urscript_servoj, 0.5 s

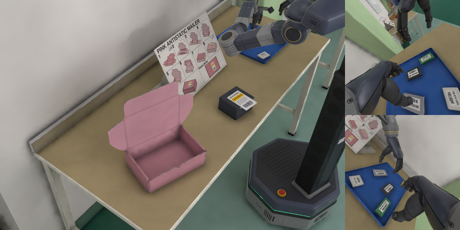R joints 79 53 -84 119 62 -62 -3, 450 -187 172, 17 13 -98, 80 56 21, 75, tips 15 2 124, 21 91 125, 4 92 125, -12 93 122, -28 92 108. L joints 27 61 -75 86 66 -61 -10, 519 -17 133, 4 -5 -100, -48 88 -6, 75, tips 15 -2 125, 21 -92 126, 4 -92 125, -13 -93 122, -28 -94 107. Torso joints 595. Base. Camera -782 1371 1241, 60 -40 -69, -54 -84 1
servoj([1.3842, 0.9303, -1.4713, 2.0767, 1.0755, -1.0812, -0.0544]) # right
rq_move(56) # right
set_thumb([0.015, 0.002, 0.124]) # right
set_index([0.021, 0.091, 0.125]) # right
set_middle([0.004, 0.092, 0.125]) # right
set_ring([-0.012, 0.093, 0.122]) # right
set_little([-0.028, 0.092, 0.108]) # right
servoj([0.4642, 1.0718, -1.3156, 1.5062, 1.1449, -1.0583, -0.1692]) # left
rq_move(57) # left
set_thumb([0.015, -0.002, 0.125]) # left
set_index([0.021, -0.092, 0.126]) # left
set_middle([0.004, -0.092, 0.125]) # left
set_ring([-0.013, -0.093, 0.122]) # left
set_little([-0.028, -0.094, 0.107]) # left
set_torso([0.595])
set_base([0.000, 0.000, 0.0000])

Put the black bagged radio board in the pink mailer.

servoj([1.3831, 0.9311, -1.4700, 2.0794, 1.0752, -1.0827, -0.0516]) # right
rq_move(55) # right
set_thumb([0.015, 0.001, 0.124]) # right
set_index([0.021, 0.092, 0.126]) # right
set_little([-0.028, 0.094, 0.107]) # right
servoj([0.1137, 1.0667, -1.2852, 1.0477, 1.2783, -0.9224, -0.4677]) # left
set_thumb([0.015, -0.002, 0.124]) # left
set_base([0.000, 0.000, -0.0001])
